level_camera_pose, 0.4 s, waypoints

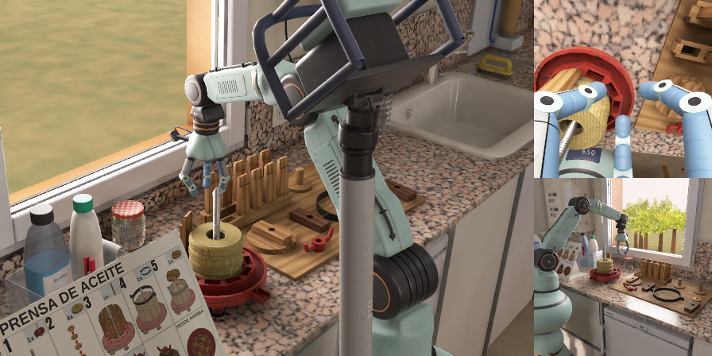R -111 862 1636, 0 100 -1, 87 1 50, 40, tips 0 -28 146, 24 14 147, -24 14 147. Base. Camera 1060, 2 45 89, 100 -4 0
R472715659500600499587501550040t500500500i500500500m500500500 B500500500

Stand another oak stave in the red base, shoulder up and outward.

R475716666500600499556501583040i501500500
